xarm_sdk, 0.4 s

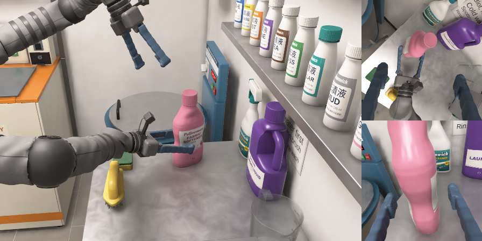R 686 160 956, 82 48 -31, 51 -86 0, 98. L 599 164 1229, 47 -6 -88, 55 -76 34, 124. Camera 621 -795 1593, 6 86 -50, 100 -6 1
right.set_servo_cartesian([685.6, 160.4, 956.1, 179.8, -72.0, 30.6])
right.set_gripper_position(672)
left.set_servo_cartesian([598.5, 164.5, 1229.2, 158.7, -18.7, 43.2])
left.set_gripper_position(850)

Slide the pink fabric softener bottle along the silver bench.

right.set_servo_cartesian([719.7, 180.3, 952.4, 179.9, -71.9, 30.4])
right.set_gripper_position(630)
left.set_servo_cartesian([598.5, 164.4, 1229.3, 158.5, -18.7, 43.2])
